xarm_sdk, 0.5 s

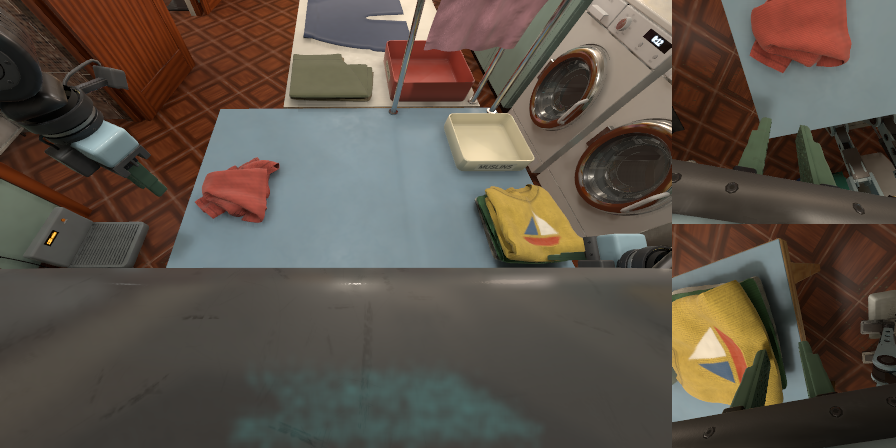R 290 -452 872, 30 0 -95, -95 0 -30, 32. L 403 325 1002, 1 0 -100, -43 -90 0, 28. Base. Head 0 63. Camera 165 0 1318, 45 0 -89, 0 -100 0
right.set_servo_cartesian([290.0, -452.3, 872.5, -162.7, 0.2, -90.0])
right.set_gripper_position(249)
left.set_servo_cartesian([403.0, 324.6, 1002.0, -179.7, -0.7, -25.5])
left.set_gripper_position(218)
base.move(0.0, 0.0, 0.0)
head.move(0.0, 63.1)

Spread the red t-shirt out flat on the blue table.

right.set_servo_cartesian([294.6, -452.0, 914.1, -170.9, 0.2, -88.7])
left.set_servo_cartesian([403.3, 324.6, 1001.9, -179.7, -0.7, -25.5])
base.move(0.2, -0.1, 0.0)
